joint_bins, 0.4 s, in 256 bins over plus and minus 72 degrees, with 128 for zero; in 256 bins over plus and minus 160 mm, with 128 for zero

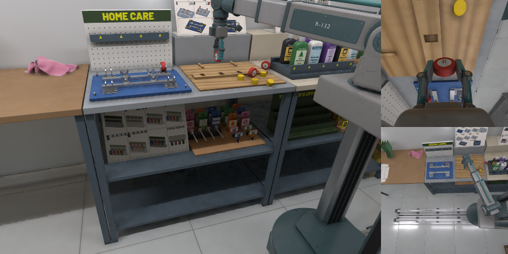R joints 67 95 103 103 0 -95 112, 307 -611 922, 0 0 -100, -2 100 0, 48. Torso joints 605. Base. Camera 744 518 1202, -23 -84 -49, -97 25 1

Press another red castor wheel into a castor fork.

112 128 137 137 128 128 144 102 128 128 128 128
